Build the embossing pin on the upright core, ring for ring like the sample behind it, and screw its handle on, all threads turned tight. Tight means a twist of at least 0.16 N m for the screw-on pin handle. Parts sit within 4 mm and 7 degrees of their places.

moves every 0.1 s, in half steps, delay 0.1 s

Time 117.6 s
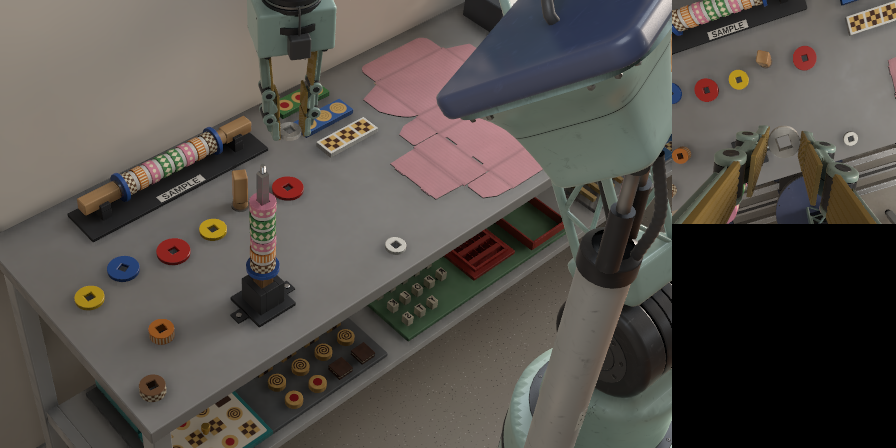C546 R494791592500600501596499526037e548623531

R458440420
R466450413
R475462410
R489480418
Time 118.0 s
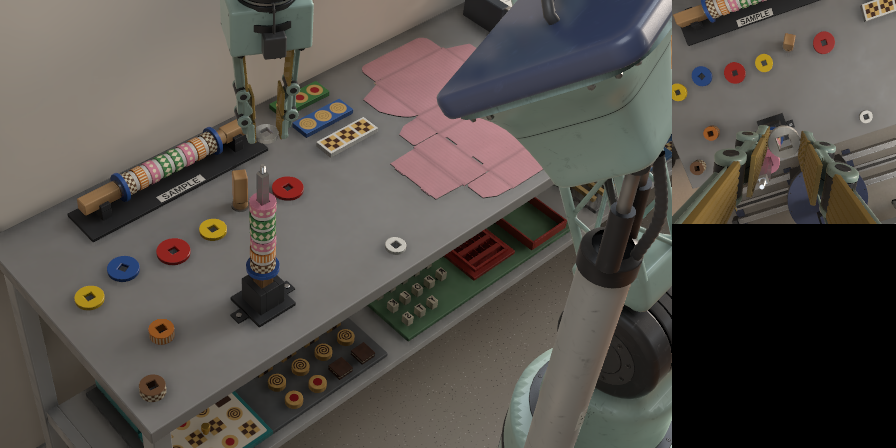C546 R486779574500600502597500526037e550616516

R500492433
R505502453
R504504472
R502504487
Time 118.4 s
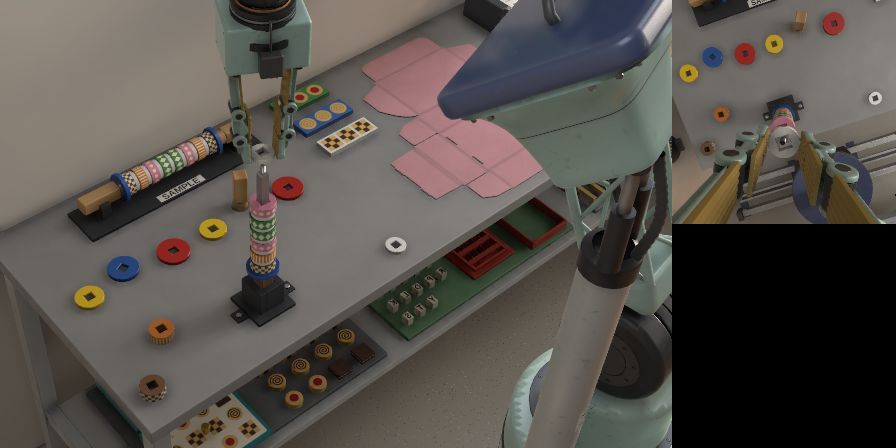C546 R486777561499600501597500526037e553612507

R500502496497502499500
R500500500
hold
R500502500
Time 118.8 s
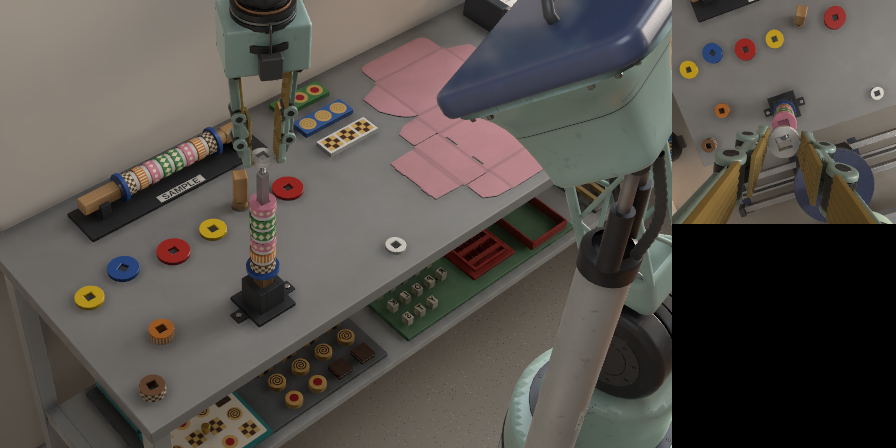C546 R486777560500600500597500525037e553612507

R500510500
R500518500
R500524500
R500526500
